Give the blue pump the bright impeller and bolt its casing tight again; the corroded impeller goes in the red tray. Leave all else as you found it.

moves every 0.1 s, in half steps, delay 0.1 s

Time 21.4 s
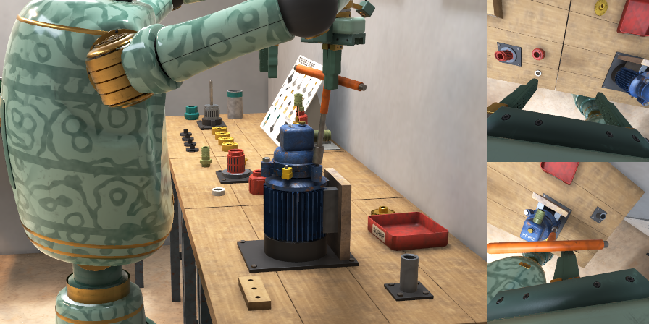C512 R550549630499600500576501434000e529508563 L518556730500600500515500401110e456508767

R510494611501520496500
R491466567501512496500
R488442510
R474440471
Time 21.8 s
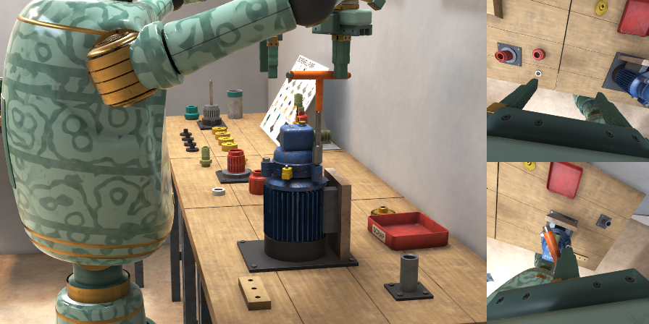C512 R551544645500600499569499427000e529505577 L518556731500600500515500401110e456508767

R456456460502500500540
R449480467500500500540
R455500478500500500540
R473506490500500502524e504512487
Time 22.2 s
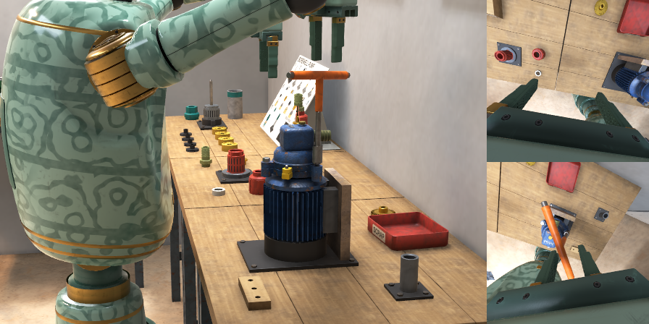C512 R541538637501600500569499427052e527500568 L518556730500600500515500401110e456508767

R490504496
R498502500
hold
hold
R500534514489490502500
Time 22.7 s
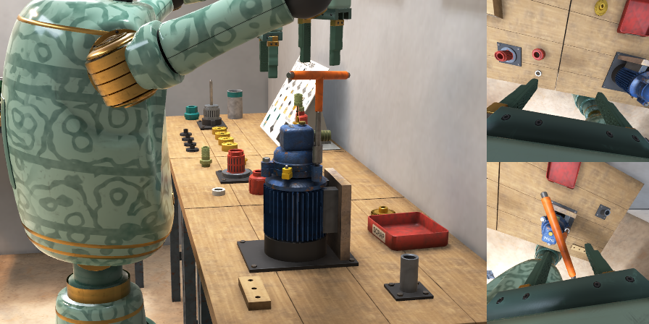C512 R540538637500600500569500427064e527502568 L518556731500600500515500401110e456508767

R504568525479484503496
R503580519483488503500
R499572504494496501470
R497546493
